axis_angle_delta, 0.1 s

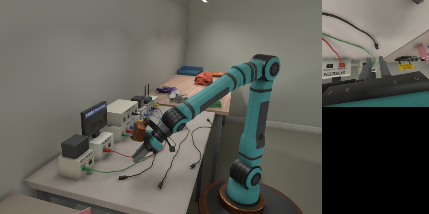R 366 590 86, 44 56 -70, -79 61 -1, 22. Camera -219 1263 602, 54 -78 -31, -81 -58 4

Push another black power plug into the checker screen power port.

position: -0.4 0.7 -0.1; rotation: -0.05 -0.03 1.00 1.0
